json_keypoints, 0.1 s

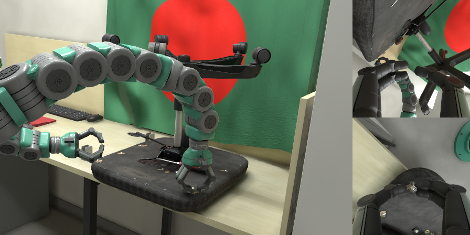R 654 -589 74, 0 1 -100, -62 78 0, 15, tips 0 -17 129, 12 15 131, -12 16 131. L 681 -235 152, 58 -82 1, 58 42 70, 11, tips 0 15 130, 12 -13 131, -12 -14 131. Camera -406 -931 591, 90 36 -25, 39 -92 7
{"right": {"points": [653.5, -589.8, 194.3, 664.5, -602.9, 74.3, 642.7, -575.4, 74.4], "thumb": [0.0, -16.7, 129.5], "index": [11.5, 15.3, 130.8], "middle": [-11.5, 15.7, 130.7]}, "left": {"points": [611.2, -137.3, 151.8, 689.5, -228.8, 163.3, 671.5, -241.7, 141.6], "thumb": [0.0, 14.7, 129.7], "index": [11.5, -13.3, 130.5], "middle": [-11.5, -13.5, 131.0]}}

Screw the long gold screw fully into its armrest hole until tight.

{"right": {"points": [654.6, -584.4, 195.3, 666.1, -598.3, 75.4, 644.4, -570.9, 75.3], "thumb": [0.0, -16.7, 129.0], "index": [11.5, 15.1, 130.8], "middle": [-11.5, 16.0, 130.5]}, "left": {"points": [611.2, -137.1, 151.7, 689.5, -228.7, 163.2, 671.6, -241.5, 141.7], "thumb": [0.0, 14.8, 129.7], "index": [11.5, -13.6, 130.7], "middle": [-11.5, -13.6, 130.9]}}
